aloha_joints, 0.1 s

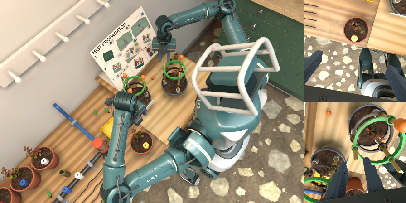R joints 113 33 -95 98 -63 90 -57, 426 -94 333, -8 13 -99, -85 -53 0, 28. L joints 134 69 -89 123 129 -115 63, 280 280 422, 0 0 -100, 0 -100 0, 110. Torso joints 427. Base. Camera -17 431 1258, 33 -29 -90, -77 -64 -7
[2.332, 1.201, -1.546, 2.139, 2.247, -2.006, 1.100, 1.00, 1.975, 0.580, -1.658, 1.712, -1.092, 1.576, -0.995, 0.25, 0.427, 0.000, 0.000, 0.000]

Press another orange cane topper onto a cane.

[2.333, 1.199, -1.546, 2.138, 2.247, -2.006, 1.101, 1.00, 2.035, 0.528, -1.700, 1.736, -1.134, 1.596, -0.942, 0.25, 0.426, 0.000, 0.000, 0.000]
